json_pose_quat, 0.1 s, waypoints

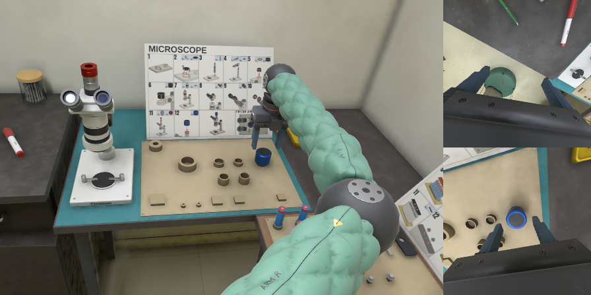R 992 -513 73, 0 1 -100, 24 -97 -1, 62. L 671 237 255, 0 0 -100, 50 -87 0, 110. Camera 117 -381 680, 81 0 -59, 7 -99 10
{"right": {"position": [0.992, -0.513, 0.073], "rotation": [0.003, -0.993, -0.119, 0.000], "gripper": 0.062}, "left": {"position": [0.671, 0.237, 0.255], "rotation": [0.000, 0.966, 0.257, 0.001], "gripper": 0.110}}

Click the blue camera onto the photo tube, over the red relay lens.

{"right": {"position": [0.991, -0.514, 0.069], "rotation": [0.002, -0.993, -0.118, -0.001]}, "left": {"rotation": [0.001, 0.967, 0.253, 0.001]}}
